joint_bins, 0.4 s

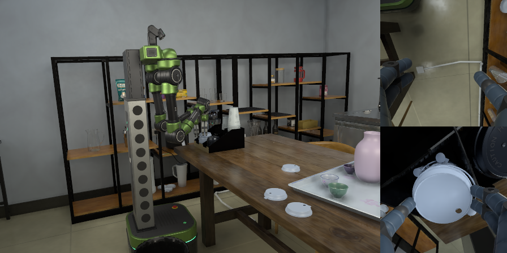R joints -29 -3 131 22 -93 152, 383 -5 870, 0 0 -100, -42 -91 0, 77, tips 0 -49 146, 12 44 147, -12 45 147. L joints 16 -1 113 -36 -91 -123, 444 390 784, 0 0 -100, 17 98 0, 88, tips 0 53 146, 12 -52 147, -12 -52 147. Torso joints 549. Base. Camera -363 -1942 1276, 31 94 -17, 95 -32 -5

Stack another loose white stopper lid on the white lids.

128 125 123 128 136 125 124 128 128 128 128 128 128 128 128 128 128 128 128 128 128 128 179 128 128 128 128 128 128 128 128 128 128 128 128 128
